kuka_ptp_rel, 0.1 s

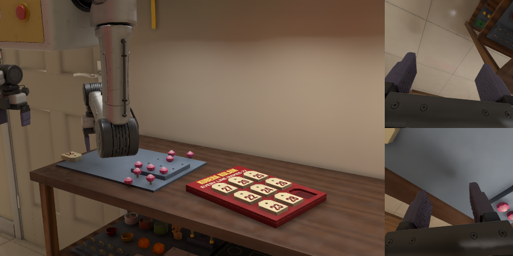R joints -8 7 -53 117 -3 -106 3, 199 -2 80, 0 0 -100, 77 -64 1, 60. L joints -37 19 22 131 28 -98 10, 180 400 118, 0 0 -100, 22 -98 0, 94. Torso joints 490. Camera -797 -981 499, 82 51 -26, 53 -85 -1

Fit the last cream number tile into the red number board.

R: PTP_REL {A1 2.37, A2 -2.30, A3 -2.64, A4 -3.28, A5 0.74, A6 0.05, A7 -3.19}
